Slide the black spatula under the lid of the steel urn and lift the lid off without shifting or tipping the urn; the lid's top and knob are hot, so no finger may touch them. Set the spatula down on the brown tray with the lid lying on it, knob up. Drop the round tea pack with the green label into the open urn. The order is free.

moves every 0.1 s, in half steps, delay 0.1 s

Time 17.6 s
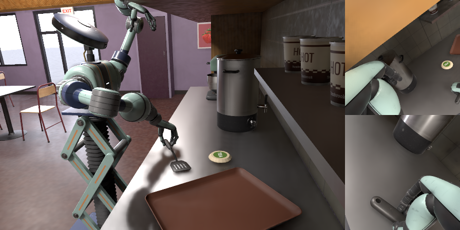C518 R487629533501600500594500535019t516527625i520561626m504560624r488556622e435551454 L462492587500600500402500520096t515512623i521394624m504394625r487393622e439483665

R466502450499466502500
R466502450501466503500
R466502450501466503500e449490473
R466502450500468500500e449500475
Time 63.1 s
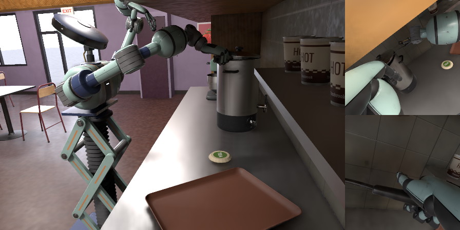C518 R556541531534593512578479441000t562597579i522539570m505535558r488537548e454520491 L462493587500600500402500520096t515512623i521394624m504394625r487393622e439484665

hold
hold
hold
R493494500503502499500
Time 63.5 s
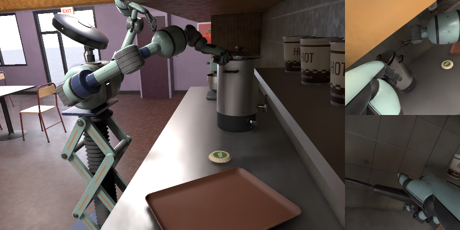C518 R556541531534594511578479441000t559598579i522539570m505535558r488537548e453520491 L463493588500600500402500520096t515512623i521394624m504394625r487393622e439484665

R486494500503506499500
R478494497503510499500
R480494494503508499500
R486496496
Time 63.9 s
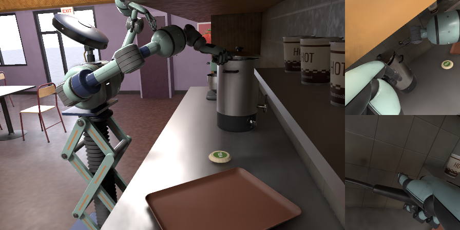C518 R554541531533594509576479438000t559598579i522539570m505535558r488537548e453519491 L463493588500600500402500520096t515512623i521394624m504394625r487393622e439484665

R492498497
hold
hold
hold
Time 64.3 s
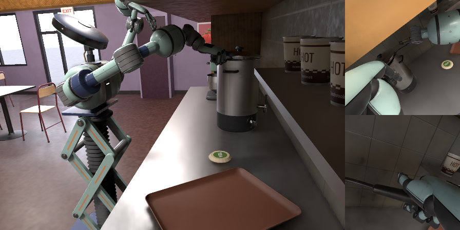C518 R553541530533594509575479437000t559598579i522539569m505535558r488537548e453519490 L463493588500600500402500520096t515512623i521394624m504394625r487393622e439484665

hold
R497496505
R500496507
R501498510
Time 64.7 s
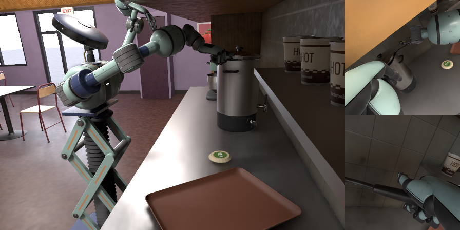C518 R553541530533594509575479437000t559598579i522539569m505535558r488537548e453519490 L463493588500600500402500520096t515512623i521394624m504394625r487393622e439484665

R501498510
R501498510
R499496509
R493496500
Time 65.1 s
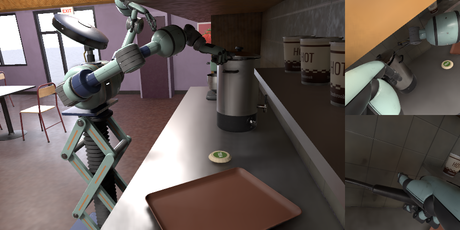C518 R554541532533594509575479438000t559598579i522539569m505535558r488537548e454519492 L463493588500600500402500520096t515512623i521394624m504394625r487393622e439484665

L498500503
hold
hold
hold
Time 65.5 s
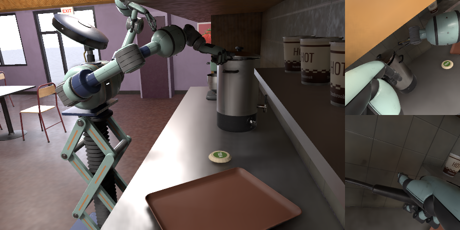C518 R554541532533594509575479438000t559598579i522539569m505535558r488537548e454520492 L463493588500600500402500520096t515512623i521394624m504394625r487393622e439484666

hold
hold
R494496501502502497500
R495494497501502491500
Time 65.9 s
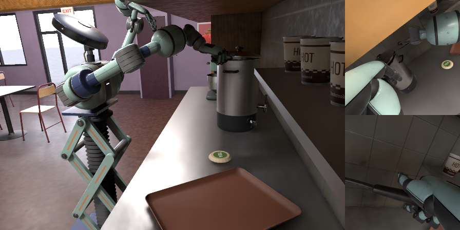C518 R554541532533594509575479438000t559598579i522539569m505535558r488537548e454520492 L463493588500600500402500520096t515512623i521394624m504394625r487393622e439484666

R494492494498502484500
R496492492496500481500
R496492495495500479500
R498492496494500477500t499501500
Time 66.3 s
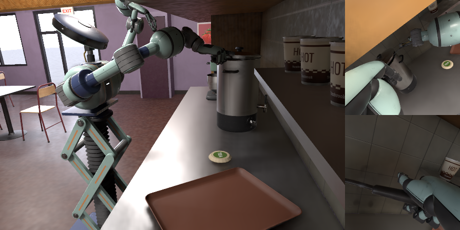C518 R554540530541591505573470439000t559598579i522539569m505535557r488537548e452520489 L463493588500600500402500520096t515512623i521394624m504394625r487393622e439484666

R498492499492502476500t497501499
R497494498492502476500t497501499i500502494
R497492498493500478500
R497492498493500478500t498501499i501502494
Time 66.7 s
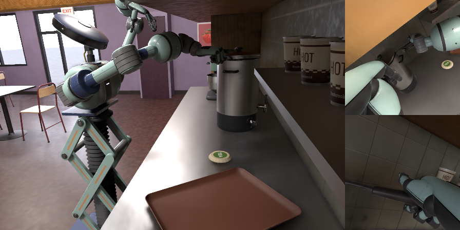C518 R555539529555584497567454442000t556599578i522538569m505535556r488538548e452520487 L463493588500600500402500520096t515512623i521394624m504394625r487393622e439484666

R497492498493500478500
R498494499495502479500i501502494e509510508
R498494499495502482500
R498494503497500486500
